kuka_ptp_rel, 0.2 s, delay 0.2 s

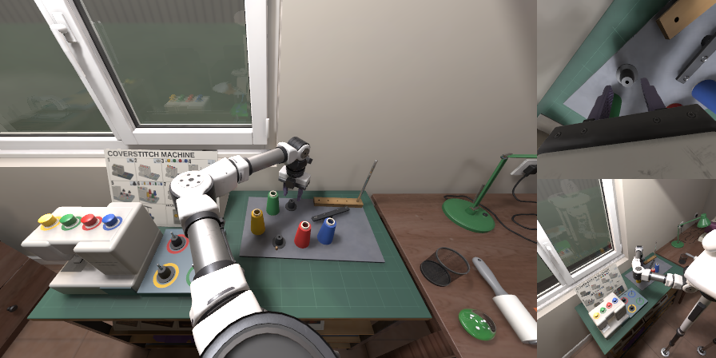R joints -34 90 95 87 90 85 157, 801 -97 78, 0 0 -100, -50 -87 0, 49. Torso joints 621. Base. Head 0 42. Camera 254 0 659, 74 0 -67, 0 -100 0

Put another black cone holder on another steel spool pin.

PTP_REL {A1 0.22, A2 -1.59, A3 1.59, A4 -0.56, A5 1.45, A6 -1.70, A7 0.10}
